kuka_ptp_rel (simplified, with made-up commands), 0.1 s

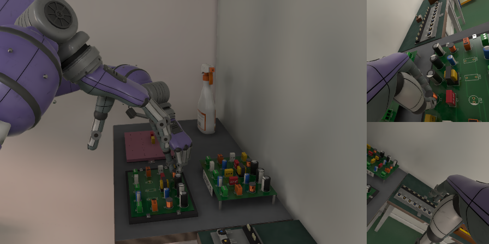R joints 156 65 -71 120 -88 101 -126, 459 -238 285, 0 0 -100, 100 0 0, 96, tips 15 -12 123, 21 106 124, 4 106 125, -13 107 122. L joints 131 47 -94 100 95 -49 -6, 578 86 42, 1 -1 -100, -53 85 -2, 3, tips 15 -34 124, 16 -60 125, 7 -45 63, -10 -43 55. Torso joints 224. Base. Camera 467 -822 546, 14 92 -37, 99 -15 -1

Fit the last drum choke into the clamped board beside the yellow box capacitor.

L: PTP_REL {A1 -0.23, A2 0.08, A3 -0.06, A4 0.08, A5 -0.20, A6 0.20, A7 -0.01}
L: GRIP(0.0)
